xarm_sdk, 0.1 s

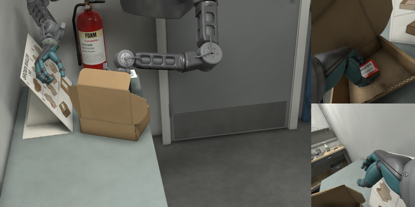R 708 -64 1063, 31 72 -62, 95 -31 11, 38, tips 15 20 124, 21 73 126, 4 73 126, -13 74 121. L 610 108 871, 0 1 -100, -99 -12 0, 57, tips 15 -10 125, 21 -83 126, 4 -83 126, -13 -83 122. Base. Camera 2001 1033 1897, -76 -41 -51, -44 90 -5
right.set_servo_cartesian([707.6, -63.9, 1062.9, 170.0, -51.2, 79.8])
right.set_gripper_position(335)
right.move_thumb(15.0, 20.5, 123.8)
right.move_index(20.5, 73.4, 125.6)
right.move_middle(3.6, 73.2, 125.6)
right.move_ring(-12.8, 73.7, 121.3)
left.set_servo_cartesian([609.5, 107.5, 870.6, 179.8, 0.3, -82.8])
left.set_gripper_position(506)
left.move_thumb(14.5, -10.4, 124.6)
left.move_index(20.8, -82.7, 125.6)
left.move_middle(3.7, -82.6, 125.6)
left.move_ring(-12.8, -82.6, 121.9)
base.move(0.0, 0.0, 0.0)

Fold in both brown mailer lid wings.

right.set_servo_cartesian([707.6, -63.9, 1063.0, 170.0, -51.2, 79.8])
right.set_gripper_position(334)
right.move_thumb(15.1, 20.6, 123.8)
right.move_index(20.5, 73.5, 125.6)
right.move_middle(3.5, 73.1, 125.6)
right.move_ring(-12.8, 73.6, 121.3)
left.set_servo_cartesian([602.5, 106.8, 910.6, 179.7, 0.4, -82.9])
left.set_gripper_position(508)
left.move_thumb(14.5, -10.2, 124.6)
left.move_index(20.7, -83.4, 125.6)
left.move_middle(3.7, -83.3, 125.6)
left.move_ring(-12.8, -83.1, 121.9)
